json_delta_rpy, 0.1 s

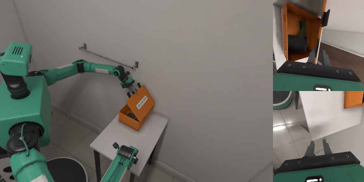R 558 -309 160, 33 28 -90, 68 59 43, 30. L 734 166 270, 51 -47 -72, 45 -57 68, 22. Base. Camera 319 -752 1063, 34 72 -61, 93 -35 10

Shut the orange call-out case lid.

{"left": {"position": {"x": -1.0, "y": 1.2, "z": -1.3}}}
